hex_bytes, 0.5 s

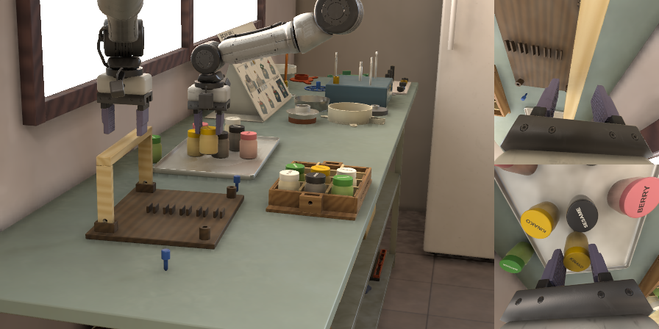R -85 451 1958, 0 100 0, 99 0 -16, 39. L -229 360 1559, 0 100 0, -98 0 18, 55. Base. Camera 539, 0 27 96, 100 -2 0

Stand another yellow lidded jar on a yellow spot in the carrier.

584C917188088055AEAFB8008008008008008006AD800800800
